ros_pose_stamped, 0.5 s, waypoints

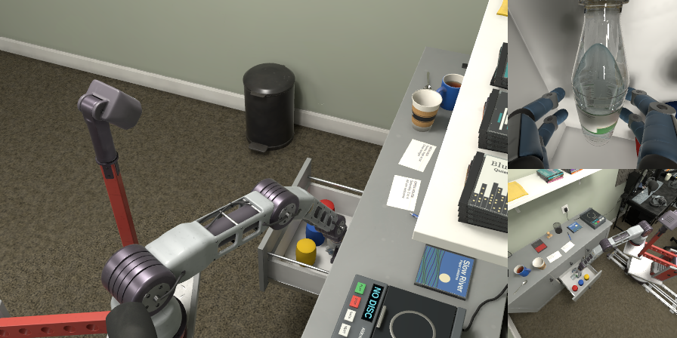R 869 544 35, 33 27 -91, -90 37 -22, 79, tips 18 -47 146, 18 47 147, -18 48 146, -18 -47 146. Camera 629 -791 1724, -4 72 -69, 100 3 -3
pose: {position: {x: 0.8689, y: 0.5444, z: 0.0347}, orientation: {x: -0.560, y: 0.800, z: 0.017, w: 0.217}}
gripper: {position: 0.0788}
thumb: {thumb_x: 0.0184, thumb_y: -0.0474, thumb_z: 0.1462}
index: {index_x: 0.0184, index_y: 0.0474, index_z: 0.1465}
middle: {middle_x: -0.0184, middle_y: 0.0479, middle_z: 0.1464}
ring: {ring_x: -0.0184, ring_y: -0.0473, ring_z: 0.1461}

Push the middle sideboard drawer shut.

pose: {position: {x: 0.8663, y: 0.5480, z: 0.0616}, orientation: {x: -0.560, y: 0.799, z: 0.013, w: 0.219}}
gripper: {position: 0.0793}
index: {index_x: 0.0184, index_y: 0.0476, index_z: 0.1465}
middle: {middle_x: -0.0184, middle_y: 0.0475, middle_z: 0.1465}
ring: {ring_x: -0.0184, ring_y: -0.0480, ring_z: 0.1460}
